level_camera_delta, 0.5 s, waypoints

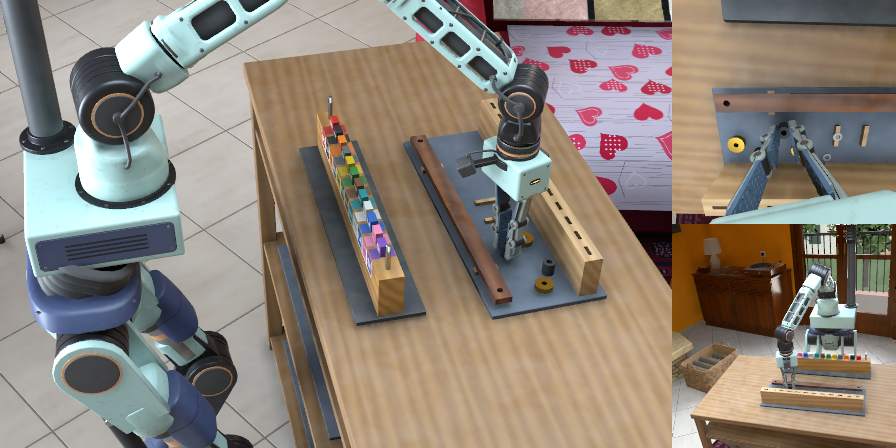R 261 1124 1322, 1 100 0, -48 0 88, 17. Base. Camera 1169, -1 63 77, 100 1 0

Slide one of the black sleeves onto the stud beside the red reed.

R474382526500490500483 B500500500
